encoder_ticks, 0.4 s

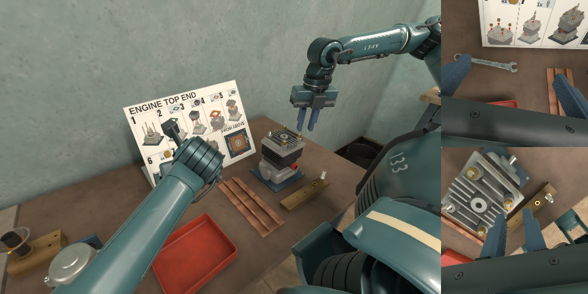R joints 125 35 -107 111 -61 85 103, 387 -113 210, 0 0 -100, -55 -84 0, 23. L joints 113 82 -103 139 -115 64 54, 432 267 183, 69 -13 -71, -18 -98 1, 110. Torso joints 361. Base. Camera 70 389 525, 69 -43 -58, -54 -84 -2
3474,2445,835,3307,1349,3012,3224,23,3334,2983,877,3630,739,2779,2660,110,361,0,0,2048

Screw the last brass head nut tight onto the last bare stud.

3432,2482,901,3386,1326,3038,2904,23,3334,2983,877,3630,739,2779,2660,110,361,0,0,2048
